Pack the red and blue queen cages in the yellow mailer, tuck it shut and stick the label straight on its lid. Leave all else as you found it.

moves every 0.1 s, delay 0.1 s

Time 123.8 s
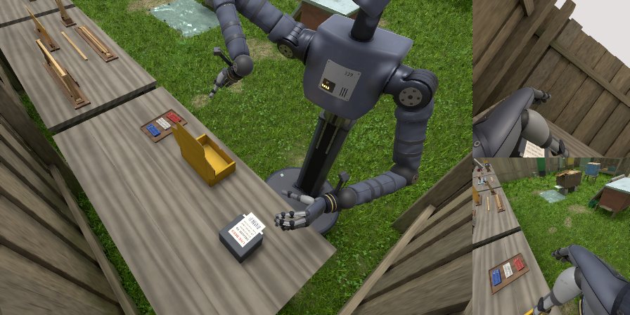C552 R481683485440580490511520597096t515488623i521606624m504606625r487607622l472604602e490597525 L541692355404511526529530591096t515512623i521394624m504394625r487393622l472396602e663712400

hold
B498500497
B491500488
B482500475
R502499504 L501498504 B473501462
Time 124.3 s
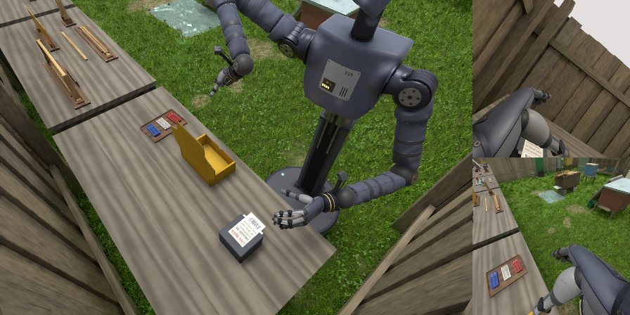C552 R483683492440580492514520597096t515488623i521606624m504606625r487607622l472604602e494597532 L539693360405511530532529590096t515512623i521394624m504394625r487393622l472396602e663712401

B465502451
L501498504 B459502442
B454503437
R501499500 B449503430
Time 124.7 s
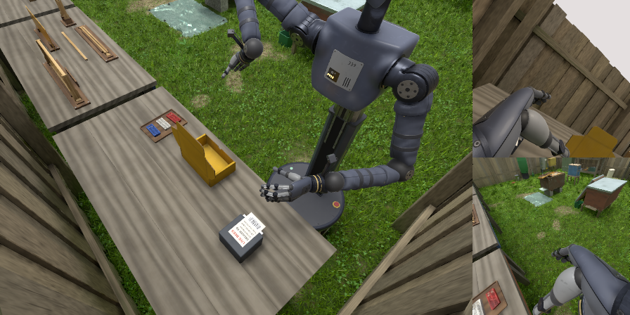C552 R500683528440580502530520593096t515488623i521606624m504606625r487607622l472604602e517597565 L532693388412511546547530583096t515512623i521394624m504394625r487393622l472396602e661712406

L501499500 B446504427
B445504425
B446504425
R501500500 B447504429
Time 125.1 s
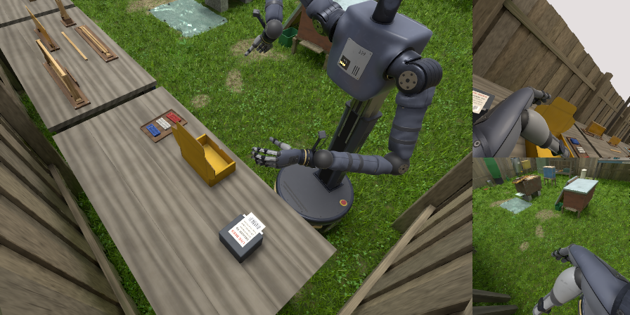C552 R532683570442580516551521584096t515488623i521606624m504606625r487607622l472604602e557597601 L531692426425511565565530570096t515512623i521394624m504394625r487393622l472396602e660712414

R500500498 B451503433
B455503440
B461502447
L499501498 B468502457
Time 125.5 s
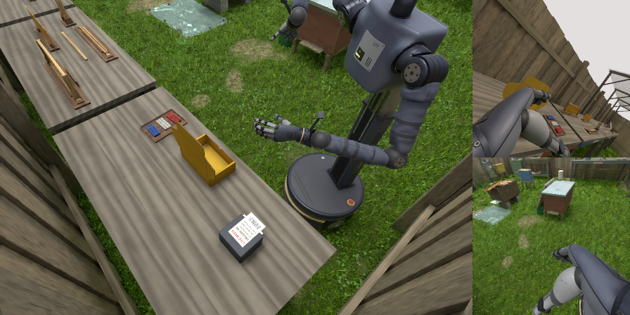C552 R565683597446580527566521572096t515488623i521606624m504606625r487607622l472604602e596597624 L537692457438511578577530557096t515512623i521394624m504394625r487393622l472396602e661712420

B477501468
R497500498 B485501480
R496500497 L497502497 B494501491
L498502497 B501501493
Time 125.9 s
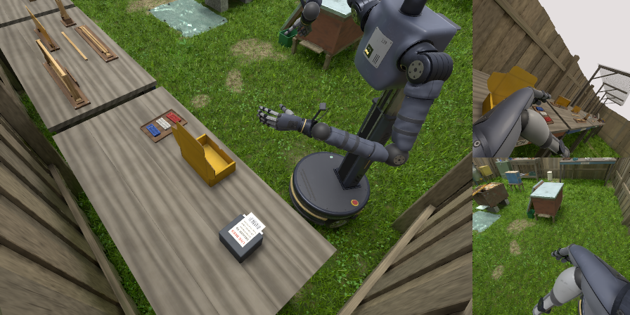C552 R578683605448580530571521568096t515488623i521606624m504606625r487607622l472604602e611597630 L541692467444511582580530551096t515512623i521394624m504394625r487393622l472396602e662712422

B506501487
B510501477
B514500467
B518500458
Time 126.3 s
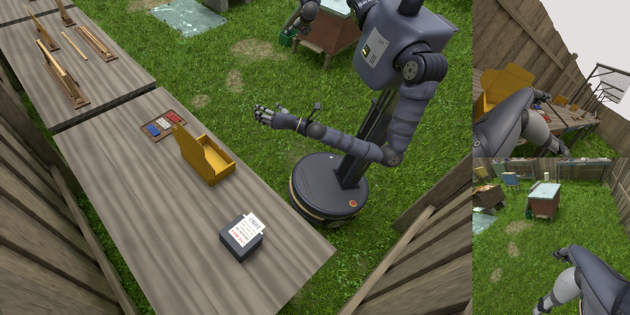C552 R579683609450580533574520564096t515488623i521606624m504606625r487607622l472604602e613597632 L534692473448511585583530547096t515512623i521394624m504394625r487393622l472396602e654712422

R500501501 L499500502 B522500451
B525499444
B528499435
B531498430
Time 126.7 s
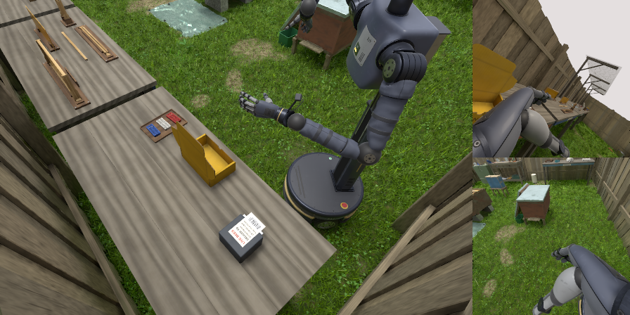C552 R584683621455580541583520552096t515488623i521606624m504606625r487607622l472604602e621597639 L519692494462511592589530534096t515512623i521394624m504394625r487393622l472396602e629712425

B534498425
L500500502 B536497420
R500500501 B537497417
B538497416
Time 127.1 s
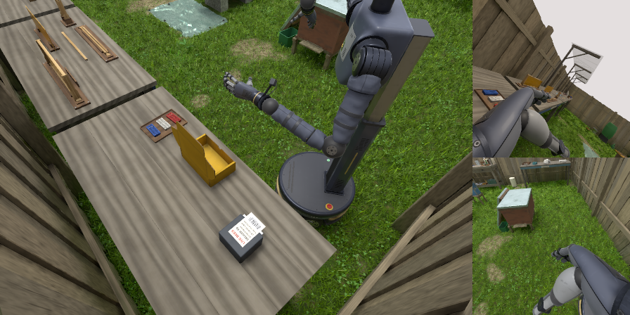C552 R596683638466580550593520531096t515488623i521606624m504606625r487607622l472604602e636597646 L503692528484511598595530512096t515512623i521394624m504394625r487393622l472396602e595712436

B538497416
R501500501500501500500 B539496415
B539496416
B538496420
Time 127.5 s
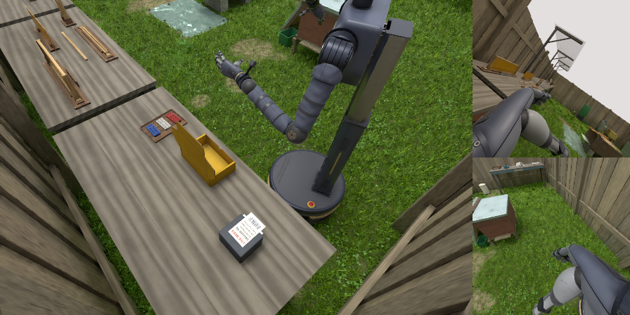C552 R613683652480580557598520506096t515488623i521606624m504606625r487607622l472604602e653597650 L495692569509511599595530488096t515512623i521394624m504394625r487393622l472396602e561712457

B536496424
B534497428
R501500499 L501499499 B532497435
B529497440
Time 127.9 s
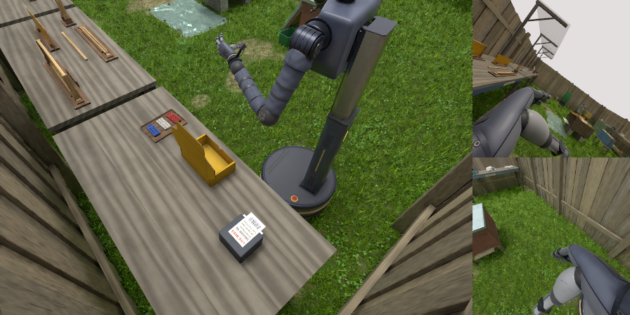C552 R630683661493580560597520484096t515488623i521606624m504606625r487607622l472604602e669597649 L497692607531511594590530467096t515512623i521394624m504394625r487393622l472396602e536712482

B526497446
B523498455
R500499499 L500499499 B520498463
R499499499500499500500 B516498469
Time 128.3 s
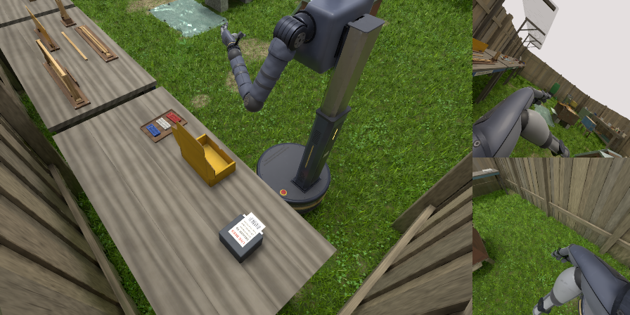C552 R642683665502580560593520470096t515488623i521606624m504606625r487607622l472604602e679597648 L503692631545511589584530454096t515512623i521394624m504394625r487393622l472396602e522712502

L499500498 B511498477
B507499486
L500499497
L500499498 B500499499
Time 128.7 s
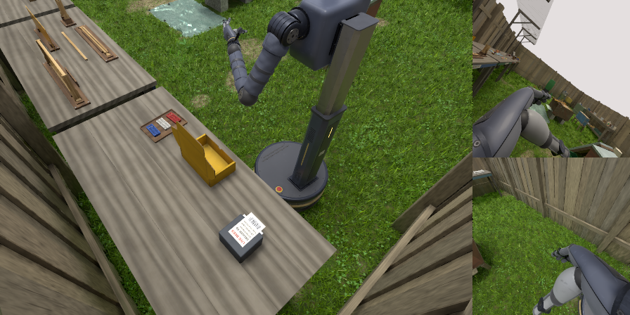C552 R645683666504580560592520467096t515488623i521606624m504606625r487607622l472604602e682597647 L504692638549511587582530450096t515512623i521394624m504394625r487393622l472396602e518712509

B500499505
B501499512
R499500501 B501499520
B502499527
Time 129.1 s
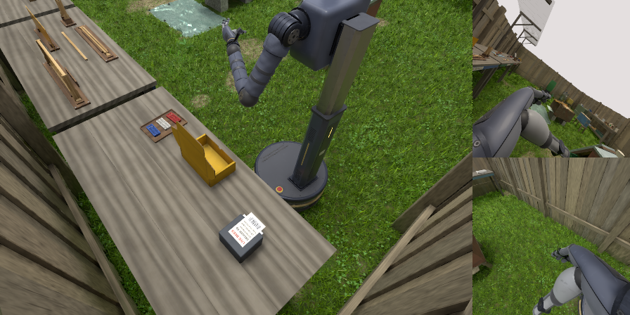C552 R641683667502580560593520470096t515488623i521606624m504606625r487607622l472604602e678597650 L501692635546511588583530453096t515512623i521394624m504394625r487393622l472396602e519712506

R498500500 L499500499 B503499532
B503499538
L499500499 B503499544
B503499549
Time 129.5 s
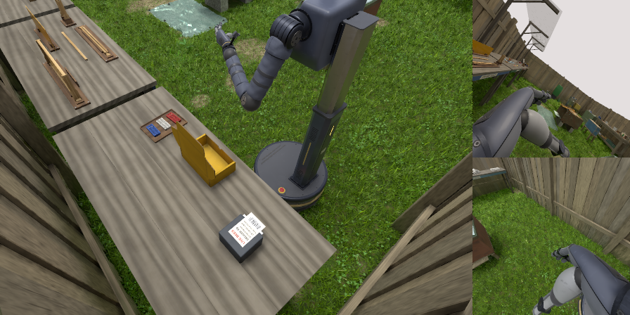C552 R625683671495580560596520480096t515488623i521606624m504606625r487607622l472604602e664597658 L490692623535511593588530463096t515512623i521394624m504394625r487393622l472396602e523712497

B504499554
B504499559
B505499563
B505499567
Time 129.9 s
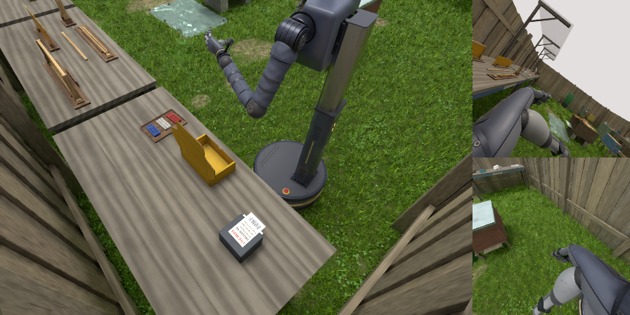C552 R601683674485580558598520497096t515488623i521606624m504606625r487607622l472604602e641597668 L476692603519511598593530479096t515512623i521394624m504394625r487393622l472396602e530712484

R499500499 L500500499 B506499572
B506499576
B506499579
B506499582
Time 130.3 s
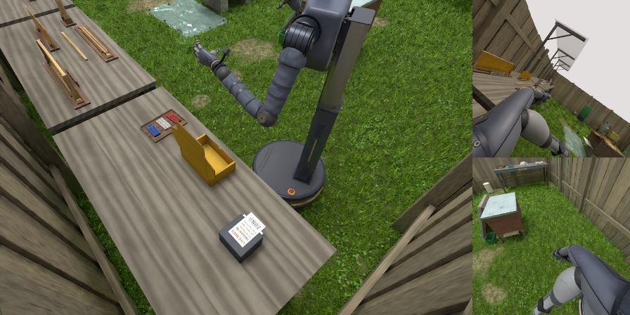C552 R570683671473580554596520519096t515488623i521606624m504606625r487607622l472604602e611597674 L464692574497511599595530500096t515512623i521394624m504394625r487393622l472396602e543712470

R500499500 L500500499 B506499584
B507499586
B507499587
B507499588
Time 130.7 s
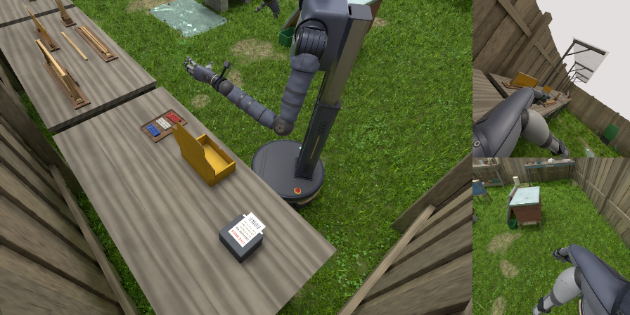C552 R537683660460580545588520542096t515488623i521606624m504606625r487607622l472604602e576597673 L458692540472511596593530523096t515512623i521394624m504394625r487393622l472396602e560711458

B507499589
B507499588
B507499588
B507499587
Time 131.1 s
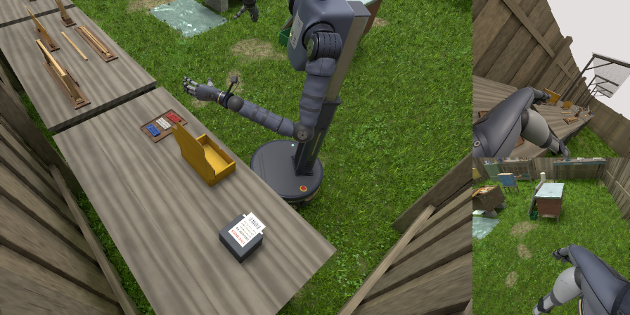C552 R507683640450580534575520563096t515488623i521606624m504606625r487607622l472604602e541597662 L461692504449511585584530546096t515512623i521394624m504394625r487393622l472396602e581711451

B507499586
B507499584
B507499581
B507499578
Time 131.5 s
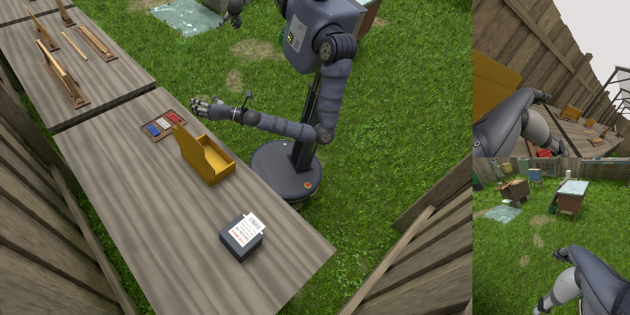C552 R484683614443580520557520580096t515488623i521606624m504606625r487607622l472604602e511597644 L473692471430511570570530565096t515512623i521394624m504394625r487393622l472396602e602711449

B507498574
B507498570
B506498567
B506498563
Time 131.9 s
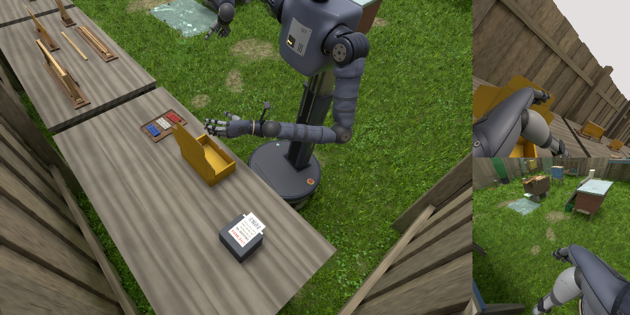C552 R469683589440580508539520590096t515488623i521606624m504606625r487607622l472604602e490597624 L489692446417511554555530578096t515512623i521394624m504394625r487393622l472396602e619711452

B506498557
R501500501 L500499501 B505498552
B504498547
L500500501 B504498541
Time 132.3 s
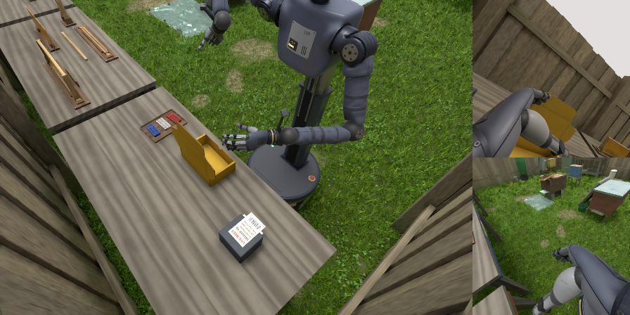C552 R462683568440580499524520595096t515488623i521606624m504606625r487607622l472604602e477597606 L504692430409511540541530586096t515512623i521394624m504394625r487393622l472396602e631712456

B504498534
B503498529
L499500500 B502498522
R500500501 B501498516
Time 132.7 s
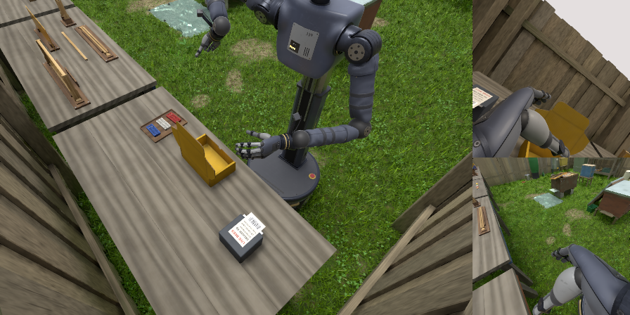C552 R460683555440580493516520597096t515488623i521606624m504606625r487607622l472604602e471597594 L514693422406511532533530589096t515512623i521394624m504394625r487393622l472396602e638712460

B501498509
hold
R500500501
hold
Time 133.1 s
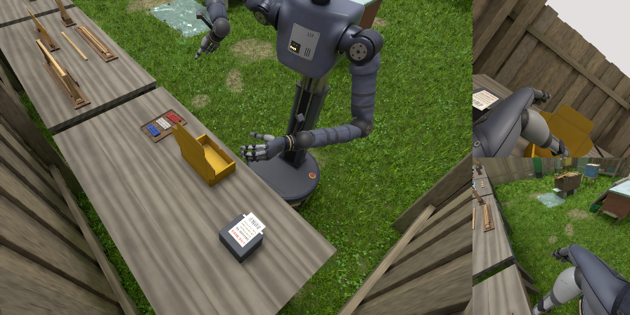C552 R459683553440580492514520597096t515488623i521606624m504606625r487607622l472604602e470597592 L515692420405511530532530590096t515512623i521394624m504394625r487393622l472396602e639712460

hold
hold
R495493491t500504501i500496501m500496500r500496500l500497502 B500500500
R490488484t500512501i500488501m500488500r500488500l500491505
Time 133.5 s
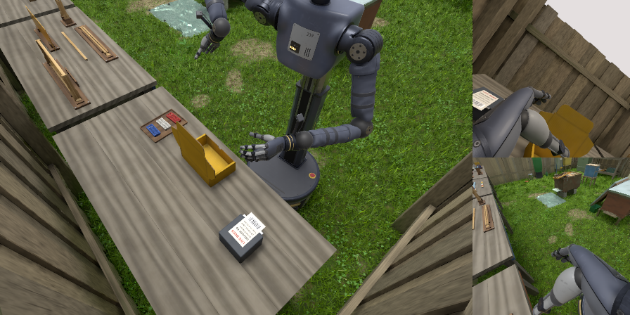C552 R459682552440580492514520597096t515489623i521605625m504605625r487606622l472604603e470596591 L515692421405511530532530590096t515512623i521394624m504394625r487393622l472396602e639712460

R492491488t500510501i500487501m500488500r500488500
Rt500512500i500489500m500488500r500488500l501491504
Rt500512500i500489500m500488500r500488500l501490503
Rt500512500i500489500m500488500r500488500l500490502
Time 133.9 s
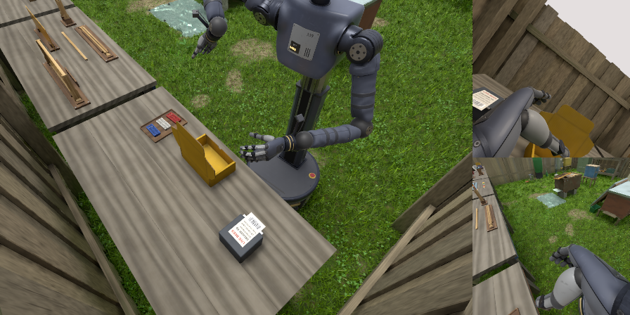C552 R457680548440580492514520597069t515504624i521588626m504589625r488589622l473591608e470595589 L515692420405511530532530590096t515512623i521394624m504394625r487393622l472396602e639712460

Rt500512500i500489500m500488500r500488500l500488501
Rt500511500i500490500m500489500r500490500l500490500
Rt500511499i500495499m500497499r500495500l500495500
R501501499t500502500i500497500m500496500r500497500l500497500
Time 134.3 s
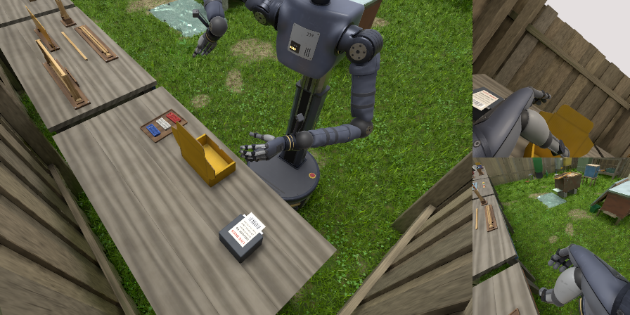C552 R457680548440580492514520597042t515519624i521575625m504576625r488576622l473578609e470595589 L515692420405511530532530590096t515512623i521394624m504394625r487393622l472396602e639712460

R502504499498501498500t500503500i500496500m500498500
R505507498496502495500t501515497i500489498m500493499e500503505
R508511496493503492500t500504500i500498500m500499500e501504506
R511515493491505490500t500496500i500504500e499506508
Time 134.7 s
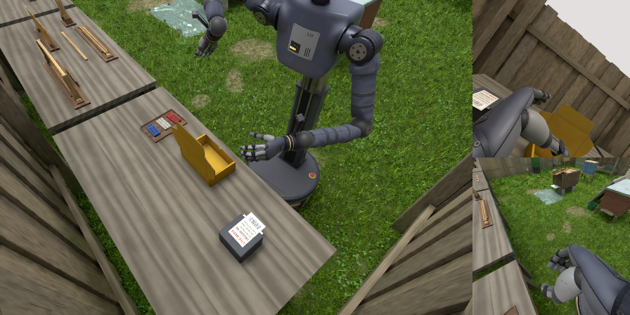C552 R459683547446583489518525595026t516529623i521568624m504572625r488575622l473577609e470596591 L515692421405511530532530590096t515512623i521394624m504394625r487393622l472396602e639712460

R514517490489506488500e498509509
R518519486486507485500e499511511
R520519481483508483500e499513514
R521517476480510483500e499515515
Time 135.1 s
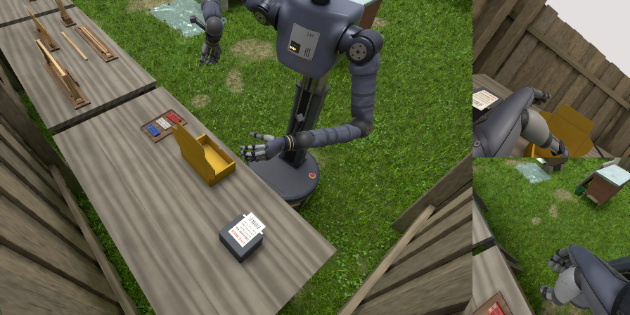C552 R467691541462589476535538586039t515520624i521575625m504574625r488575622l473577609e470601595 L515692420405511530532530590096t515512623i521394624m504394625r487393622l472396602e639712460

R522514470477512482500e500516516
R522510464475513480500e500520517
R520505459473515480500e500522518
R515498454471518480500e500524518
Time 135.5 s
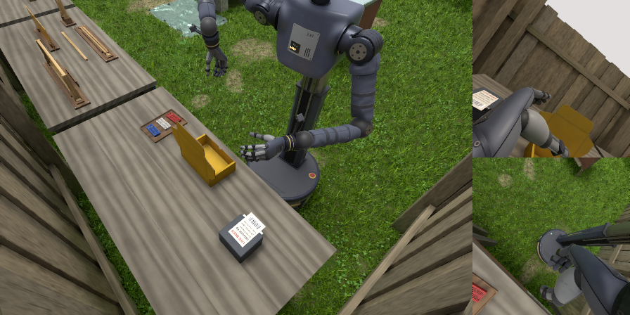C552 R477696524480584449563551558040t515519624i521575625m504574625r488575622l473577609e469608602 L515692420405511530532530590096t515512623i521394624m504394625r487393622l472396602e639712460

R507490450469521481500e500527518
R498483449467523481500e501529518
R488477451467526482500e502530517
R476473456468529483500e503533516
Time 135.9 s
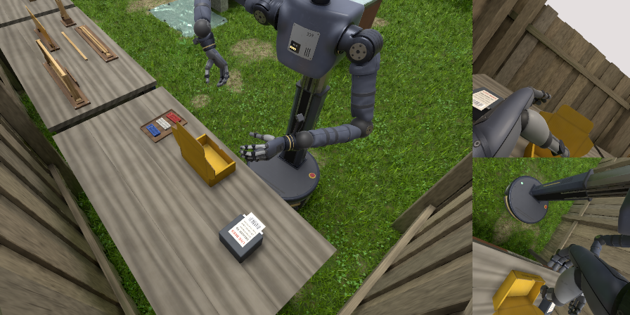C552 R476688501477558422589545507040t515519624i521575625m504574625r488575622l473577609e470619608 L515692421405511530532530590096t515512623i521394624m504394625r487393622l472396602e639712460

R465471463469531483500e504535515
R454473471471534483500e504535513
R447479482474536484500e504534510
R442486494477538484500e504532507
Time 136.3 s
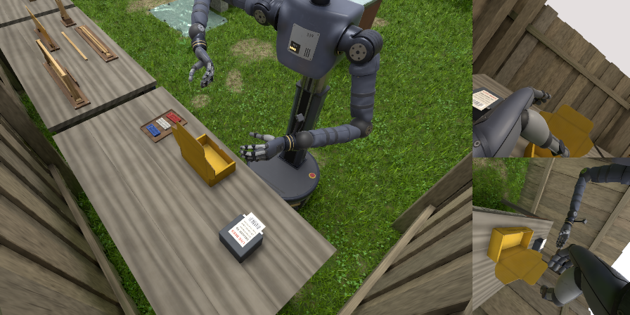C552 R457676489447533422584512448040t515519624i521575625m504574625r488575622l473577609e471633613 L515692421405511530532530590096t515512623i521394624m504394625r487393622l472396602e639712461

R441497505482539483500
R443510516487539483500
R447521525491539482500e506530504
R454531532495538481500e507532503
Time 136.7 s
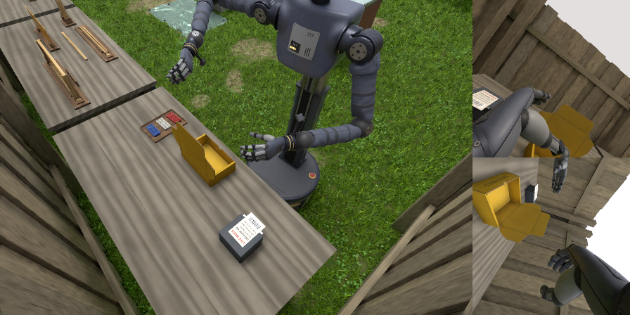C552 R430679496419538455540480411040t515519624i521575625m504574625r488575622l473577609e473646615 L515692420405511530532530590096t515512623i521394624m504394625r487393622l472396602e639712460

R461539537498537480500e508534501
R469545538499536479500e509538498
R478547532499533478500e509543493
R487544521497528478500e508544487
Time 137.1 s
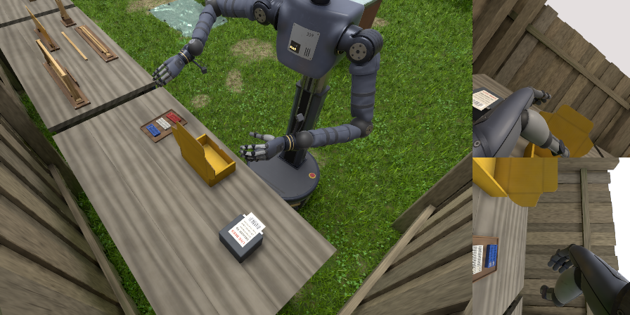C552 R416699513423564498481474405040t515519624i521575625m504574625r488575622l473577609e477662614 L515692421405511530532530590096t515512623i521394624m504394625r487393622l472396602e639712460

R495538509496523480500e508543482
R501534499496518482500e507540478
R507530492497514483500e505535476
R511527488498511483500e504530475
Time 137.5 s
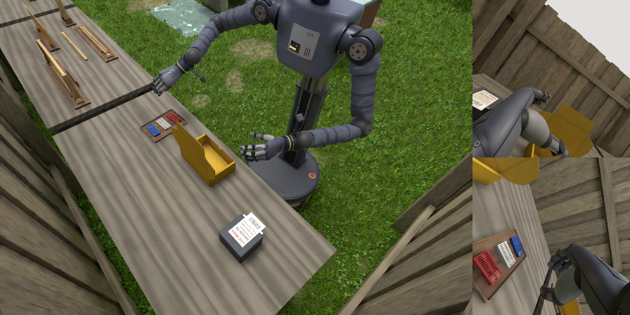C552 R417715515446583513448479417040t515519624i521575625m504574625r488575622l473577609e480679605 L515692421405511530532530590096t515512623i521394624m504394625r487393622l472396602e639712460

R513523486498508485500e503524476
R514519485499506487500e503520479
R514515486499505489500
R513512487499503491500
